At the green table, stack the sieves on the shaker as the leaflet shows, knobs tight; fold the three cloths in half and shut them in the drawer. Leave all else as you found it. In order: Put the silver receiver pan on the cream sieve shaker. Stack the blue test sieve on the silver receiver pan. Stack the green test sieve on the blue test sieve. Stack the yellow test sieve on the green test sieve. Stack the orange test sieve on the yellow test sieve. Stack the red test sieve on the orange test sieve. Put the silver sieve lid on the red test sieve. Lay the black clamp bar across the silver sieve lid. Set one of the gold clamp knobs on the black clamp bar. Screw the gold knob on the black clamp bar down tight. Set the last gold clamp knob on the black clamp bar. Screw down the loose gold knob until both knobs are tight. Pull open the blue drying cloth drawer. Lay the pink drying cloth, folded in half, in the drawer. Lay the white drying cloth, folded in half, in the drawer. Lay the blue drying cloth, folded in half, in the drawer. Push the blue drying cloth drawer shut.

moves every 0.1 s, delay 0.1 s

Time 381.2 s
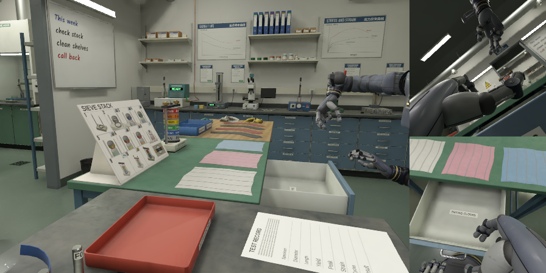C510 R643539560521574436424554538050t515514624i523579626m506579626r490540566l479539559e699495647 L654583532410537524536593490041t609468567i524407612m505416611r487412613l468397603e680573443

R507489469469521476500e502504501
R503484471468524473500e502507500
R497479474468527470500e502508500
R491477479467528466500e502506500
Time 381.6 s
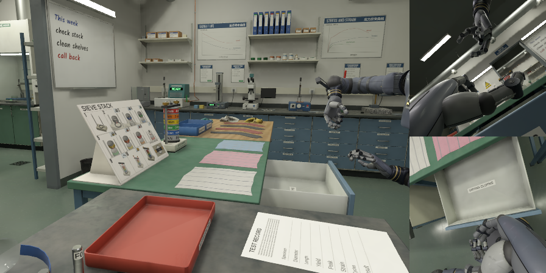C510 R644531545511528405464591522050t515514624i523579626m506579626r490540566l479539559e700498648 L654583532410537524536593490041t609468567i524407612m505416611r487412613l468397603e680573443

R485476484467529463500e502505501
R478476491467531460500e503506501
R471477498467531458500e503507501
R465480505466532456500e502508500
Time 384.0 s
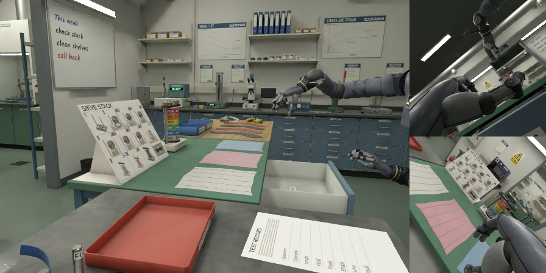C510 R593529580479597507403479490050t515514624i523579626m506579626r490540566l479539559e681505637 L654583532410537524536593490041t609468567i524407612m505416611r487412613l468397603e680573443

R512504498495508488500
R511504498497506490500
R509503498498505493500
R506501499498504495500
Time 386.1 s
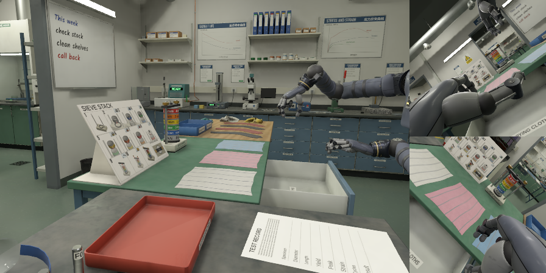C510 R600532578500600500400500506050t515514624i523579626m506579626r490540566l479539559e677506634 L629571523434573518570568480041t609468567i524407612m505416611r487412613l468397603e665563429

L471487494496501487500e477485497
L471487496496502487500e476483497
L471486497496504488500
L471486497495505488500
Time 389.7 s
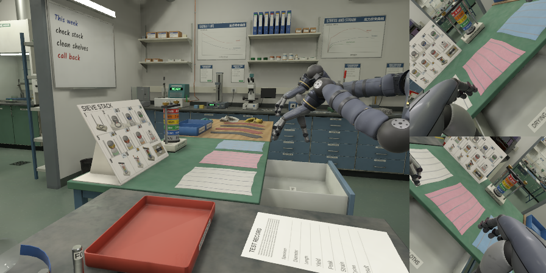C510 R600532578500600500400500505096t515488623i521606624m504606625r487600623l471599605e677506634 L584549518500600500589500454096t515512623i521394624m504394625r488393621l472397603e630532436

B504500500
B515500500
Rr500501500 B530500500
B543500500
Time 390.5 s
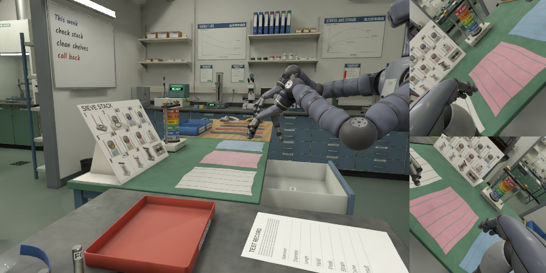C510 R574532585500600500400500506096t515488623i521606624m504606625r487607621l472604602e654506641 L557550525500600500589500454096t515512623i521394624m504394625r488393621l472397603e607532442

B533500500
B518500500
hold
hold
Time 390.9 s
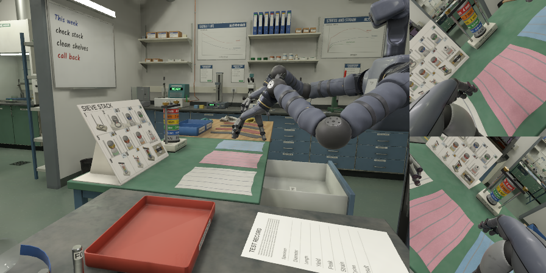C510 R561532589501600500400501506096t515488623i521606624m504606625r487607621l472605602e640506645 L544550529501600500589499454096t515512623i521394624m504394625r488393621l472397603e592532446

hold
hold
hold
hold
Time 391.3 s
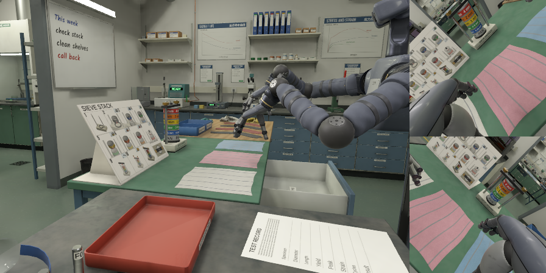C510 R563532589500600500400500505096t515488623i521606624m504606625r487607621l472605602e640506645 L546549528500600500589500454096t515512623i521394624m504394625r488393621l472397603e592532446

hold
hold
hold
hold
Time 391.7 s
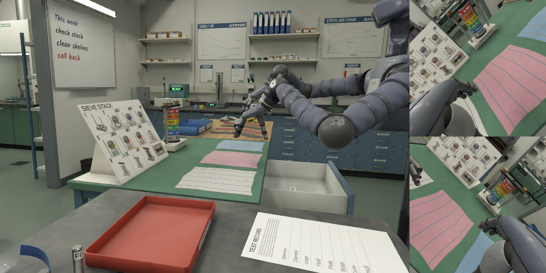C510 R563531588500600500400500505096t515488623i521606624m504606625r487607621l472605602e640506645 L546549528500600500589500454096t515512623i521394624m504394625r488393621l472397603e592532446

R498502500t500508501i500488501m500491500r500491500l500494503 L498501501t500492501i500512501m500509500r500509500l500507504
R497504500t500512501i500484501m500487500r500488500l500491505 L497502502t500489501i500516501m500512500r500512500l500510505
R495508499t499513501i500487500m500488500r500488500 L495504503t500487501i500513500m500512500r500512500l500510505
R492512499t499513500i500489500m500488500r500488500l500494503 L492506504t500488500i500511500m500512500r500512500l500511503
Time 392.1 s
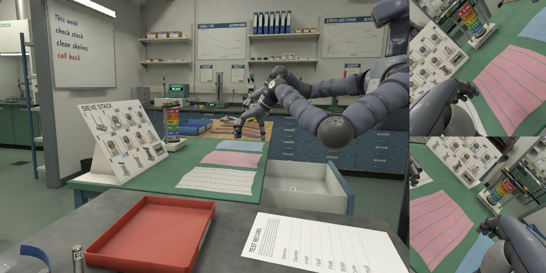C510 R562533589500600500400500506082t516497624i521592625m504596625r487597621l472598606e640506644 L545550529500600500589500454082t516503624i521408625m504403625r488403622l472405607e592532447

R489516499500501500500t500513500i500487500m500488500r500488500l501491503 L489508506500501500500t499488500i500513500m500512500r500512500l501511502
R487518499t500512500i500488500m500488500r500488500l500490502 L486509508t500488500i500511500m500512500r500512500l500506500
R486519499t500510500i500495500m500490500r500490500l500489501 L485509508t500489500i500505500m500511500r500510500l500504500
R486520500500501500500t500504500i500498500m500495500r500495500l500495500 L486509508t500496500i500502500m500505500r500505500l500504500
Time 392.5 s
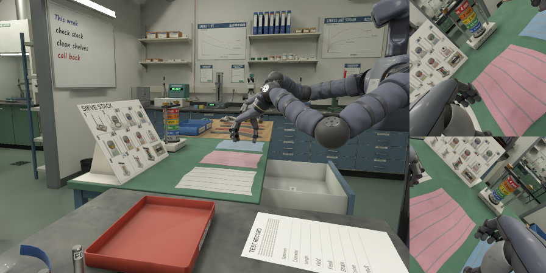C510 R556540588500600500400500506053t515512624i521578625m504582625r487582622l472586609e638509642 L540554532501600500588499453054t515489624i521422625m504418625r488418622l472416609e591533450

R486520499t500503500m500497500r500496500l500495500 L486510508500501500500t500497500m499504500r500504500
R485520499t500501500i500498500r500498500 L485510508i500502500m500501500r500502500
R485521499500501501500t500508499i500494499m500497499 L486510508500501501500t500494499i500504499m500502499
R486520499t500502500i500499500m500499500 L486511508t500499500i500501500m500501500
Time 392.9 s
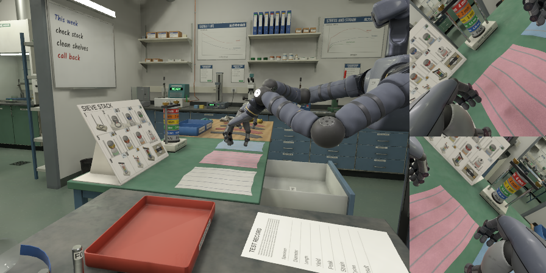C510 R550549588501600500400501507046t515516624i521577625m504577625r487577622l472580609e635513639 L533558535501600500588499452046t515484624i521423625m504423625r488423622l473420609e590533455

R486519499t500499500i500501500 L486510508i500499500
R486520499500501500500 L487510507501501500500
R487520499t500498500e495505492 L489512506
R488520499 L491514505
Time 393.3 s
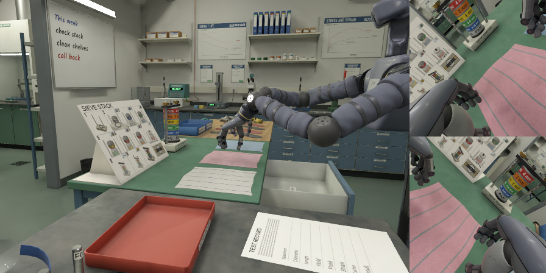C510 R543558587501600500400501509044t515517624i521576625m504577625r487577622l472580609e633517634 L527563539500600500587500451045t515483624i521423625m504424625r488423622l473420609e589533459

R490521500 L494515504
R493523500 L496517503
R496523500 L498518501
R498523500 L499518500
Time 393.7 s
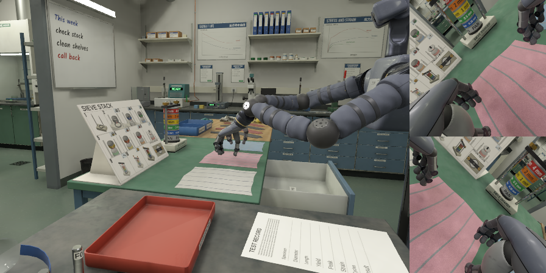C510 R539568587500600500400500509045t515517624i521576625m504577625r487577622l472580609e631520631 L524570540501600500587500451045t515483624i521423625m504424625r488423622l473420609e590535462

R499520500 L500515499
R500516500500501500500 L501512500
R501510500 L501509500
R501506500 L500505500
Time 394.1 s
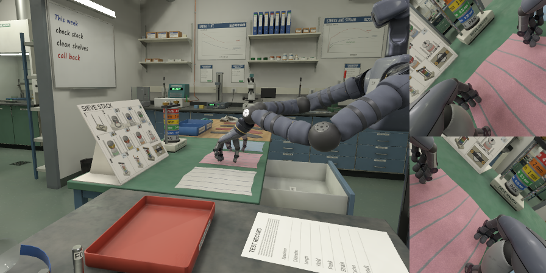C510 R539577587501600500400501510045t515517624i521576625m504577625r487577622l472580609e631525629 L524577540500600500587500451045t515483624i521423625m504424625r488423622l473420609e592538463

hold
L500500500
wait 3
R500500500
R500502500 L500500500
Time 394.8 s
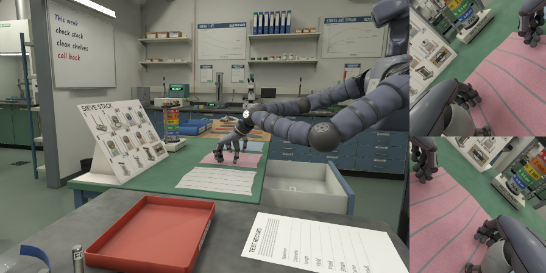C510 R539578587500600500400500510045t515517624i521576625m504577625r487577622l472580609e632525629 L524578540500600500587500451045t515483624i521423625m504424625r488423622l473420609e592538463

R500503500 L500501500
R500504500
R500504500 L500501500
R500504499 L500501500
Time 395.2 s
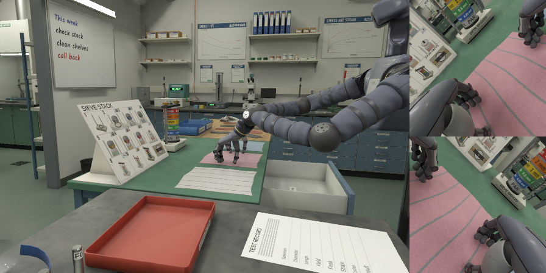C510 R539579587500600500400500510045t515516624i521576625m504576625r487577622l472580609e632526629 L524578540500600500587500451045t515483624i521423625m504424625r488423622l473420609e592539463

L500502500
R501505500
Rm500501500
Rm500501501 L500501500
Rt501501501m500501501 L500502500
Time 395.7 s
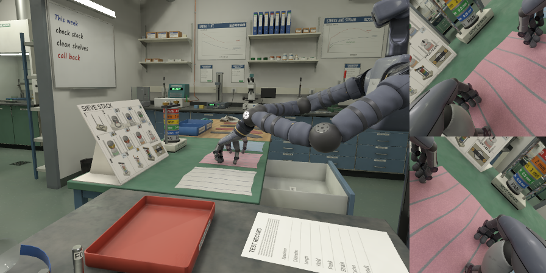C510 R539579587500600500400500510045t514516624i521576625m504576625r487577622l472580609e632526628 L524578540500600500587500451045t515483624i521423625m504424625r488423622l473420609e592539463

L499502500
R500505500 L499502500m500499500
R500505500
Rt502500500
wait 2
Rt501506500i500496500m500495500r500495500l500495500 Lt500495500i500504500m500505500r500505500l500504500
L499503500
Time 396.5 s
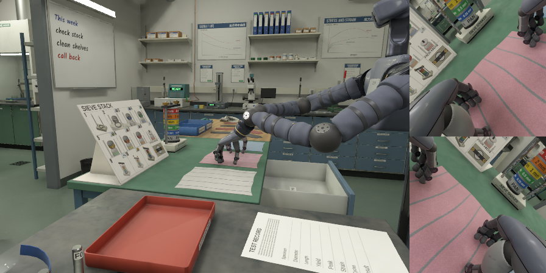C510 R539579587500600500400500510045t515517625i521576625m504576625r487577622l472580609e631526628 L524579540500600500587500451045t515483624i521423625m504424625r488423622l473420609e592539463

Ri500496500m500495500r500495500l500495500 Lt500495500i500504500r500505500l500504500
Rt501501499i500496500m500494499r500495500l500495500 Lt500495500i500504500m500505500r500505500l500504500
Ri500496500m500494499r500495500l500495500 Lt500495500i500504500m500505500r500505500l500504500
Ri500496501m500495500r500495500l500495500 L499504500t500494500i500504500m500505500r500505500l500504500
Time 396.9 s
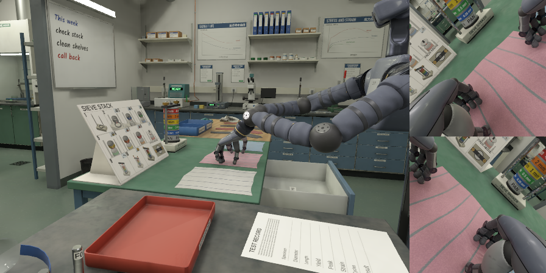C510 R539579587500600500400500509040t514518625i521572625m504573625r487571622l472573609e631526628 L524579540500600500587500451038t515481625i521428625m504428625r488429622l472425609e592539463

R500504500t501501500i500496500m500495500r500495500l500495500 Lt500498499i500504500m500505500r500505500l500505500
Ri500495500m501500500r500495500l500495500 Li500504500m500505500r500505500l500505500
R501505500i500493500m500501500r500495500l500495500 Li500504500m500506499r500505500l500505500
R501505500m500501500r500495500l501495500 Li500504500m500505500r500505500l500505500
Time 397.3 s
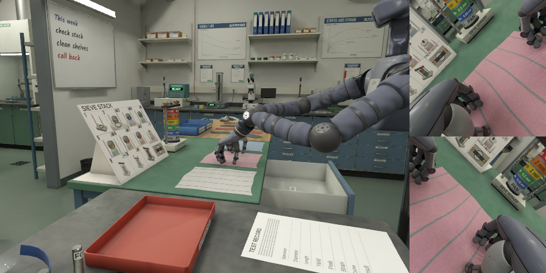C510 R539579587500600500400500510036t515517624i521567626m504571625r487565622l472567609e632526628 L524579540500600500587500451033t515481624i521433625m504432625r488435622l472431609e592539463

Rr500495500l501495500 Li500504500m500500499r500505500l500506500
Rt501515498i500491497m500495499r501500500l501500500 Li500504500r500505500l500506500
Rt502528493i500484494m500491497r500501500l500501500 L501505499i500504500r500505500l500506500
Rt503536488i500479492m500488497r500501500l500501500 Li500505500m500499501r500505500l500506500
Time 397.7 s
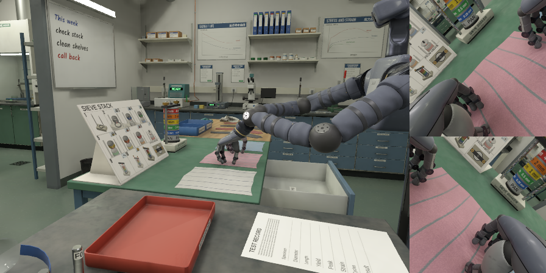C510 R539579587499600500400499510032t515521624i521565626m504571625r487559622l473562609e632526628 L524579540500600501587501451030t515480624i521437625m504433625r488442622l472438609e592539463

Rt503527489i499482493m500491497r500498500l500498500 Lt500499501i500502500r500503500
R501503501t502515494i499489496m501492499r500496500l500496500 Lt501485498i500508498m500503500r500496500l501497500
R501503501i499487496m501494499r500495500l500495500 Lt502472492i499515494m500507497
R499501500500500500500t499487507i501505503m500503504r500497500l500497500 L499501500500500500500t503462486i499521491m500511496r500498500l500498500
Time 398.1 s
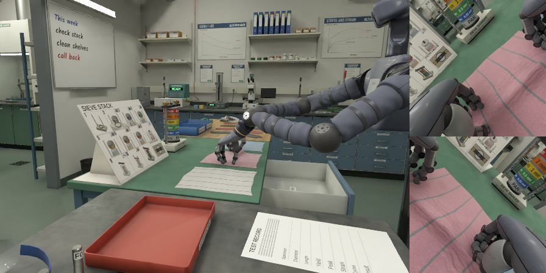C510 R539579587500600500400500509000t516546618i520553622m504558622r488559622l473561609e632526628 L524579540499600501587501451028t515478624i521438626m504432625r488445622l472443610e592539463

R499501500t500491506i500502502m499501503r500495500l500495500 Li499515494m500511497r500501500l500502500
Rt500495505i500501502m499500503r500495500l500495500 Lt502484493i499512496r500503500
Rt500501502i500499502m500498502r500495500l500495500 L500499500t503485494i499514495m500504500r500504500l500503500
Rt500502501i500497501m500496501r500494500l500495500 Lt503484493i499516494m500504500r500504500l500504500
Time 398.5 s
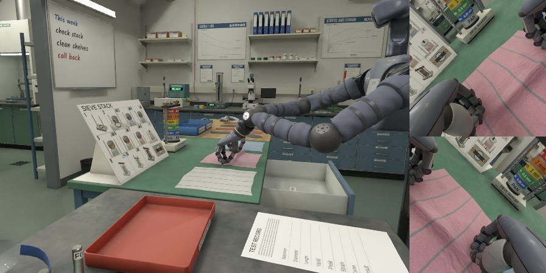C510 R539579587500600500400500509000t515540623i521553625m504557625r488553622l472555609e632526628 L524579540499600501587501451000t515454618i521448623m504444622r488443622l472442610e592539463

Rt501504500i500495499m500495500l500495500 Lt504483492i498517493m501505499r500505500l500505500
Rt500506500i500494499m500494500 Lt504488494i495513495m501505499
Rm500499500 Lt501512507i498496503m500499502
Rt501504500i500500499m500499499r500506500l500503500 Lt501516506i500491503m500495502r500493500l500496500
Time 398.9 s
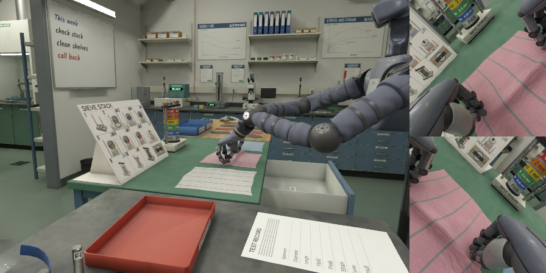C510 R538578587499600500400499509000t514540625i521551626m504555626r487547622l472549609e631526628 L524579540499600501587501451000t514449617i523454623m504445623r488449622l472447610e592539463

Rt501489498i500512500m500509498r500512500l500515500 Lt500525505i498477503m500491501r500482500l499484500
R502503500t502482497i501520500m501514498r500520500l500521500 L500499501t501530503i500473502m500482501r500479500l499478500
R501501501t503471496i501528500m501524499r500527500l500525500 L500498500t500528501i499474501m500479501r500478500l501478501
R500498501t502462496i499530499m500522501r500528500l500525500 L500496500t500527500i498471499m500477501r500477500l501473498
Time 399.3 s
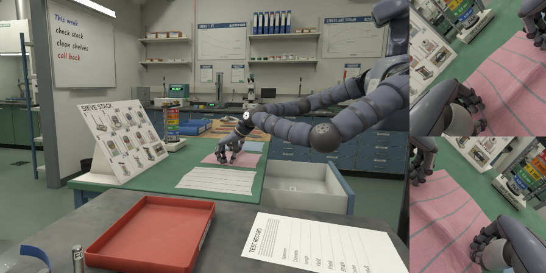C510 R539579587500600500400500509008t515536624i521557625m504562624r487559622l472562610e632526628 L524578540499600501587501451023t514473624i523435626m504435625r488434622l471433610e592539463

R500496500t502459497i498541496m500523502r500529500l498526497 L500495500t501521500i498476498m500477500r500475500l501477496
R500494500t500471498i498529496m500520501l501519496 L500495500i499485498m500483499r500483500
R500493500t498493502i500511500r500511499 L500494500i500495499m500490499r500491499
R501494500t498505503i501496502 L500494500
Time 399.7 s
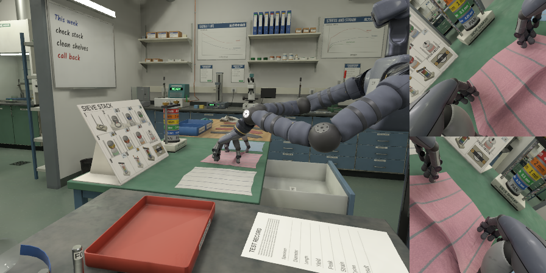C510 R539577587500600500400500509089t518492621i520602623m504591626r487594622l471594608e631526629 L524577541499600501587501451081t515502624i521404625m504407626r488405622l472405607e592538463

R501495500t498508503i501493502l500501499 L500494500
R500495500t499504502i500496501 L500495500
R500494500 L500495500
R500494500l500501500 L500494499
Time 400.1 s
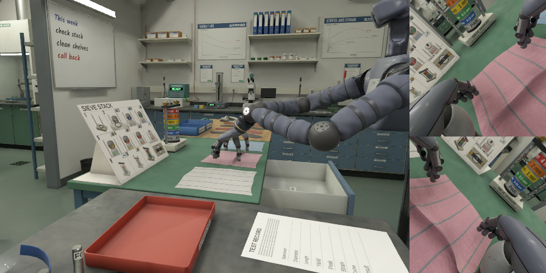C510 R539575587500600500400500510085t515497624i521598625m504597626r487597621l472597606e631525629 L524574541499600501587501451085t515503624i521403625m504403625r488403621l472404606e591538463

R501495499 L500495500
R502496498 L500496501
R503497498500501501500 L501497502500501501500
R504498499 L502498502
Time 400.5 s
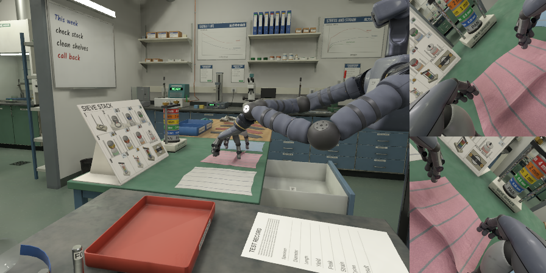C510 R539573587500600500400500509085t515497625i521597625m504597626r487597621l472598606e631524629 L524572541499600501587501451085t515503624i521403625m504403625r488403621l472404606e591537463

R504499499500501501500
R502500499 L501500501500501500500
L500500501
hold
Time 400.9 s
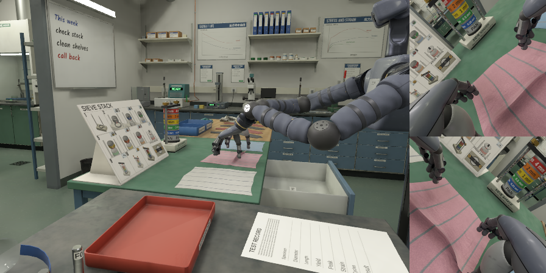C510 R541572586498600500401498511085t515497625i521597625m504597626r487597621l472598606e632524630 L524571541498600501586502450085t515503624i521403625m504403625r488403621l472404606e591537463

hold
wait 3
R500500499
hold
hold
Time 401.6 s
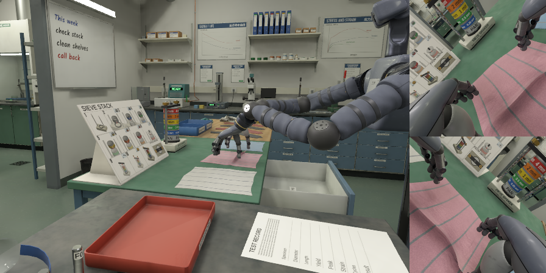C510 R540572586498600500401498511085t515497625i521597625m504597626r487597621l472598606e632524630 L524571541499600501586502450085t515503624i521403625m504403625r488403621l472404606e591537463

R501501500 L501501500
R502502500 L501502501
R503504501500501501500 L501505501500501501500
R503506501 L501507502
R503507500500501500500 L501508501
